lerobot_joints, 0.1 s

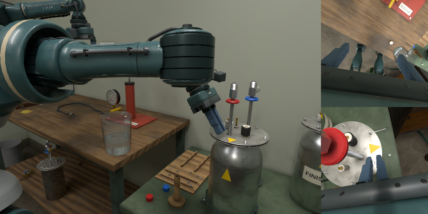R joints 65 99 -72 114 62 -100 -59, 282 -590 991, -17 -53 -83, -96 28 2, 10. L joints 119 12 -97 72 -63 98 -120, 484 27 1175, 0 0 -100, 0 -100 0, 110. Torso joints 413. Base. Camera -317 -609 1231, 91 31 -29, 32 -95 0
{"right_j1.pos": 64.8, "right_j2.pos": 99.0, "right_j3.pos": -72.4, "right_j4.pos": 113.7, "right_j5.pos": 62.2, "right_j6.pos": -100.4, "right_j7.pos": -59.0, "right_grip.pos": 9, "left_j1.pos": 118.5, "left_j2.pos": 12.1, "left_j3.pos": -96.9, "left_j4.pos": 72.2, "left_j5.pos": -63.3, "left_j6.pos": 97.9, "left_j7.pos": -119.8, "left_grip.pos": 100, "t1.pos": 413.4, "forward.pos": 0.0, "left.pos": 0.0, "turn_left.pos": 0.0}

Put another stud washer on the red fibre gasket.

{"right_j1.pos": 63.9, "right_j2.pos": 98.7, "right_j3.pos": -73.3, "right_j4.pos": 113.5, "right_j5.pos": 61.7, "right_j6.pos": -99.1, "right_j7.pos": -58.2, "right_grip.pos": 0, "left_j1.pos": 118.5, "left_j2.pos": 12.1, "left_j3.pos": -96.9, "left_j4.pos": 72.1, "left_j5.pos": -63.3, "left_j6.pos": 97.9, "left_j7.pos": -119.8, "left_grip.pos": 100, "t1.pos": 413.4, "forward.pos": 0.0, "left.pos": 0.0, "turn_left.pos": 0.0}
